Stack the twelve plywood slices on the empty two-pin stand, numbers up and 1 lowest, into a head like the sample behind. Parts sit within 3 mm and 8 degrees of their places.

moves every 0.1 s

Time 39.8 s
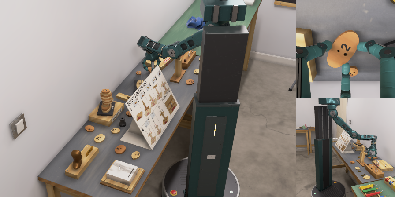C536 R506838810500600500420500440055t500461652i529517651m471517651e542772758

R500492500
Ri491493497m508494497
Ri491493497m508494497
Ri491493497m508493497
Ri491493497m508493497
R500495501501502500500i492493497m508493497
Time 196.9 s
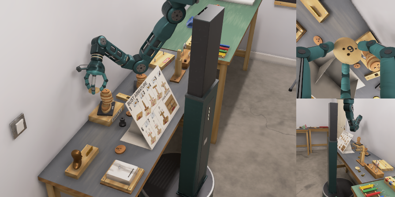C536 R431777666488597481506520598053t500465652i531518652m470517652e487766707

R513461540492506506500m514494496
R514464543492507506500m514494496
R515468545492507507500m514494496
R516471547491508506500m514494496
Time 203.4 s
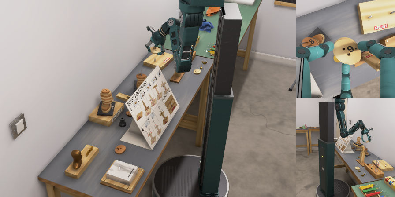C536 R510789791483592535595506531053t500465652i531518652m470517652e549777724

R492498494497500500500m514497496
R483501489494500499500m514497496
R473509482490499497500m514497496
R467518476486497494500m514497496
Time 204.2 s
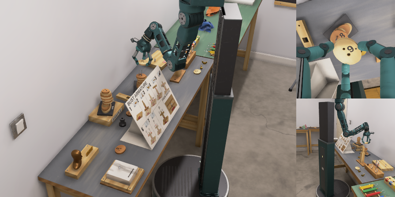C536 R490803773496600505592502538053t500465652i531518652m470517652e540775727

R488521487494496495500m513497496
R494514493497498497500i485491495m514497497
R498507498499499499500i485491495m514497497
Ri485491495m514497497
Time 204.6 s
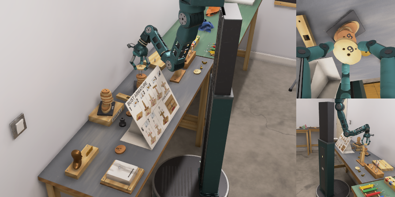C536 R488808770500600501591499541054t500465652i531518652m470517652e538775726

Ri485491495m514497496
Ri485491495m514497496
R500501500i485491495m514497496
R500504500499500500500m514497496
R500507500m514497496
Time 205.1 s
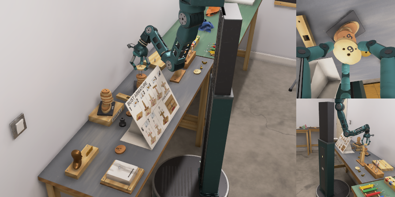C536 R488809770500600500591500541054t500465652i531518652m470517652e538775726

R500508500499500500500m514497496
R500508500m514497496
R500507500m514497496
R500509500m514497496
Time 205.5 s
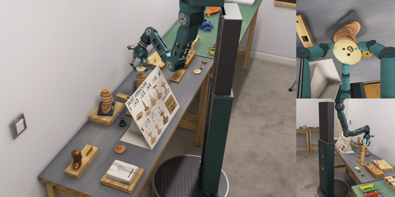C536 R488812770500600500591500541054t500465652i531518652m470517652e539775726

R500515500m514497496
R500518500m514497496
R500518500m514497496
R500514500m514498496
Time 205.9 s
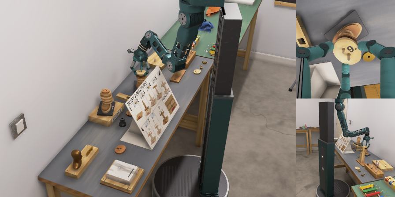C536 R488818770500600499591500541054t500465652i531518652m470517652e540776724

R500510500t501509498m514498496
R500506500t500506499i491494498m509499498
Rt500501500i498499500m501500500
Rt500499500i501500500m499500500
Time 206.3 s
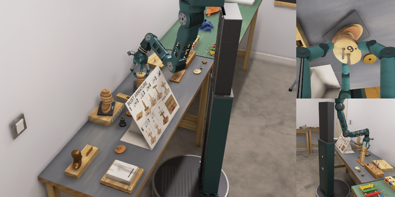C536 R488821770500600500591500541055t500465653i532518652m470518652e540776724

Ri501501500m499501500
Rt500498500i501501500m498501500
Rt500498500i502501500m498501500
Rt500494500i505503500m495503500
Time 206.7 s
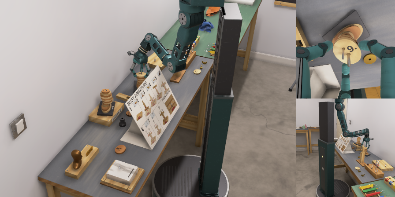C536 R488821770500600500591500541060t500462653i534519653m467519653e540776724

Ri503502500
hold
hold
hold
hold
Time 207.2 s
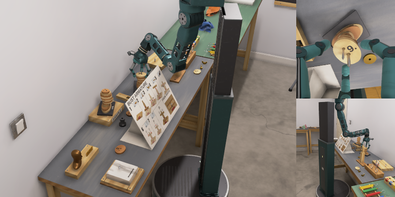C536 R488821770500600500591500541068t500457653i537521653m463521653e540776724

R500490500
R500479500t500501500
R499465499
R498456495500499501500
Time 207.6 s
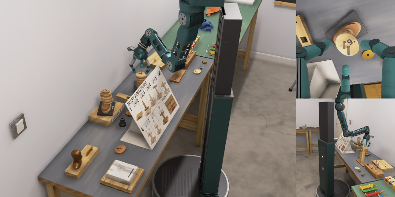C536 R488811770500600500591500541068t500458653i537521653m463521653e539775725

R493453484502495505500
R488458472503491510500
R484467459504487512500
R482476451505483513500
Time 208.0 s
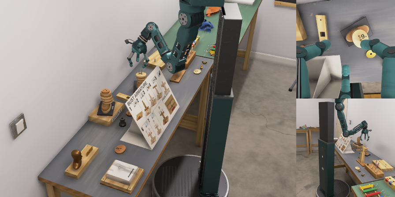C536 R482795757486599504584510554068t500458653i537521653m463521653e539776723

R481485447506480513500
R481490447507478512500
R481494446507476510500
R480497446508475509500
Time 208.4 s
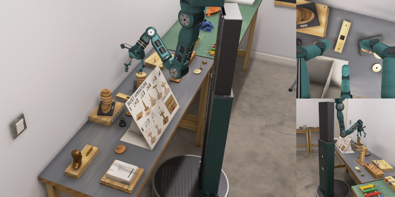C536 R474791735469595507560514579068t500458653i537521653m463521653e543778713

R480499446509475509500
R480501446510474508500
R480503446511473508500
R479504447512473507500
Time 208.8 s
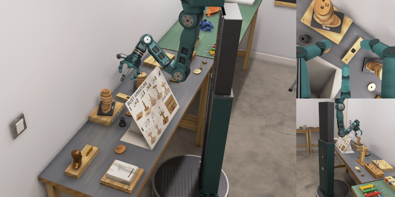C536 R466791713455589507526505596068t500458653i537521653m463521653e546779707

R479506447513472506500
R478507447513472506500
R478509447514471505500
R477509448516471505500
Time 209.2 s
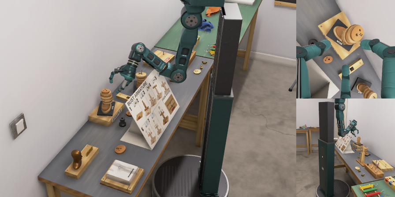C536 R456794691446584505486485598068t500458653i537521653m463521653e542779704

R477510449517470504500
R477511450517470504500
R478513452518470503500
R478514455518471502500
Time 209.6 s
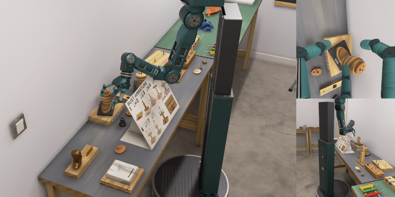C536 R447799670440580503450460577068t500458653i537521653m463521653e531776698

R479514458518471502500
R480514461519471501500
R481515464519471500500
R482515467518471499500
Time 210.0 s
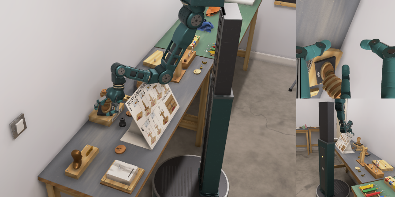C536 R439805654439579499427443537068t500458653i537521653m463521653e519771689

R485515470518470499500
R488514472519470499500
R490513475518470498500
R492512477518471497500
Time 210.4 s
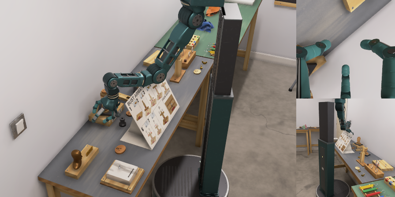C536 R434811643442581495420442488068t500458653i537521653m463521653e510764678

R495511480518471497500
R498510481518470497500
R500510483517470496500
R501509485516470496500
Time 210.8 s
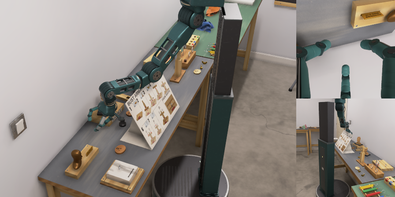C536 R433816635449585492432454442068t500458653i537521653m463521653e505755669

R504508487516469495500
R506508487516469495500
R507507488515469495500
R509507489514469495500
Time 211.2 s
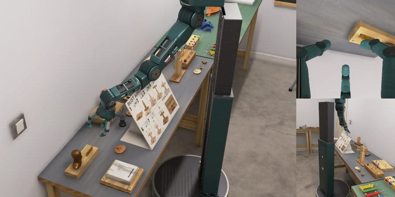C536 R436819630459591491463474411068t500458653i537521653m463521653e503748662

R511507490514469495500
R514507490513468495500
R515506490512468495500
R517506492512468494500
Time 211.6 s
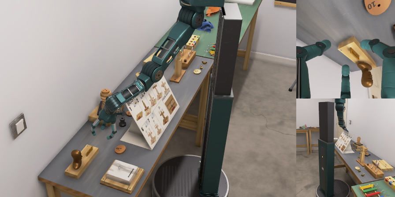C536 R441822626469595492506493400068t500458653i537521653m463521653e505748658

R519507492511468494500
R520507493510467493500
R521508493509467493500
R522509494509467492500
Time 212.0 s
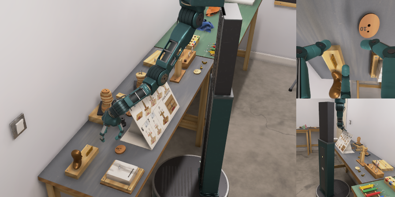C536 R450825623482598494551504414068t500458653i537521653m463521653e512754658

R524511495508467492500
R525513496507468492500
R525515497505470492500
R522515498503474492500
